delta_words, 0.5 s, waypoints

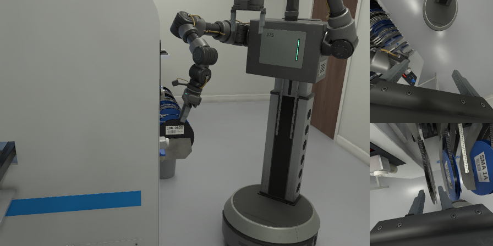R 3 524 1521, -34 94 -6, -18 0 98, 34. L 251 140 1515, 0 100 0, 82 0 -57, 110. Camera 1416, 1 34 94, 100 -3 0

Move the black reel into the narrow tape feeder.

R left 12 down 33 near 2 close 11 L right 0
